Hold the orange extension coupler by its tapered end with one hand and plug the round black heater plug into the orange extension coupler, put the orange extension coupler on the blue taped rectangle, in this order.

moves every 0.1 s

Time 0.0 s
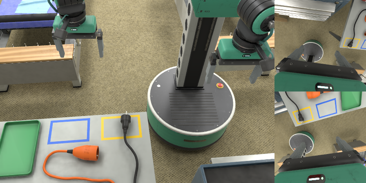C552 R456641391500600499400500499110e429593480 L564636359500600501400500499110e651595386

R501499502500500500481 L501499501500500500481
R500506503 L498501500500499501500
R499518505500500501469 L493505498499499504477
R500532507e497516503 L486510494498498507500
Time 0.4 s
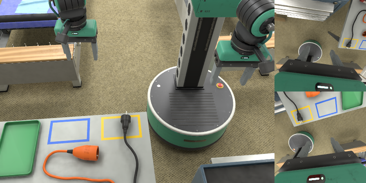C552 R456647392499600500400499499073e428596480 L561638358496600500400496498072e651596386

R501544507500500502481e498510503 L480515490497496509482
R505549505500501502500e498513498 L475518487497495511500
R509551502500501502500e497528491 L471520485496495513500
R515546497500501502500 L469521484495495515500
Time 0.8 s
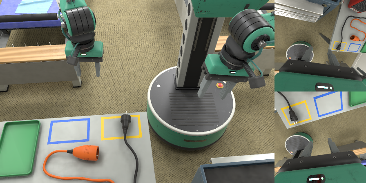C552 R458668392496600500400496500054e428602480 L550646351480598494402480491054e648603385

R519538491499501503500e500585482 L469520484495495515500
R524532487499501503500e508588476 L469518484495494516500
R531525481500500503500 L468517484495494517500
R535521478500501503500 L469517483495494517500
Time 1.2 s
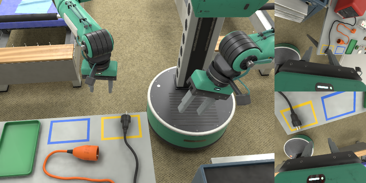C552 R469682385493600500400493501054e430637470 L536655344460590485411458485054e645613385

R538515474500501503500e522544456 L470516482495493517500
R538511474500501503500e519521455 L471514483494493518500
R537507475500500503500e516508457 L472512484494493518500
R533506478500500503500e516506462 L475510486494494517500
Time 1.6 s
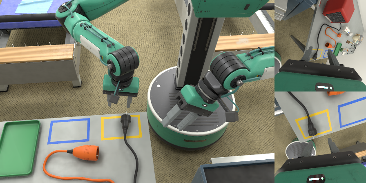C552 R485687374488599501401488502054e439649451 L523661336441576474425436481054e642624385

R525505483e514504471 L480507489495495514500
R518505489499501501500e510502480 L486504492496496510500
R511503494e506502489 L492502496497498507500
R506501498 L496501499498499504500
